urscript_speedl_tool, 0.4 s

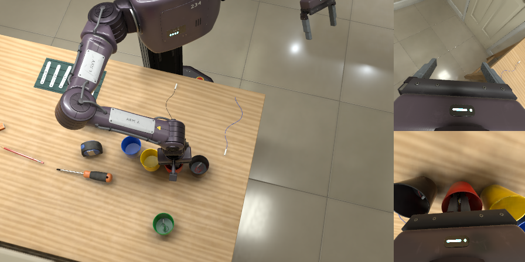R -48 1419 430, 0 100 0, -100 0 -7, 6. L 456 1202 857, 30 74 -60, -81 -12 -57, 110. Base. Camera 2236, 2 93 37, 100 -2 0

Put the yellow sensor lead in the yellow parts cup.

speedl(in_tool([0.000, 0.001, -0.032, 0.00, 0.00, 0.00]), a=5) # right
rq_move(239) # right
speedl(in_tool([0.000, 0.000, 0.000, 0.00, 0.00, 0.00]), a=5) # left
rq_move(0) # left
set_base([0.000, 0.000, 0.000])
